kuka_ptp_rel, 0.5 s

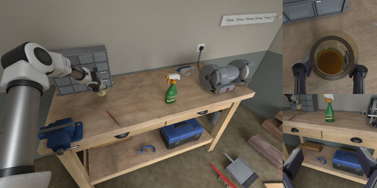R joints 115 42 80 69 -79 30, 624 -362 129, 45 89 -7, 90 -44 4, 96. L joints 129 39 79 -94 -16 77, 690 613 106, 58 34 -74, 50 -87 0, 57. Torso joints 670. Camera 135 38 617, 72 35 -60, 43 -90 0

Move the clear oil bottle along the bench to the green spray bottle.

R: PTP_REL {A1 -0.05, A2 -0.02, A3 -0.06, A4 0.02, A5 -0.04, A6 0.02}
L: PTP_REL {A1 0.44, A2 -2.98, A3 2.41, A4 -4.83, A5 2.68, A6 4.07}
L: GRIP(43.4)
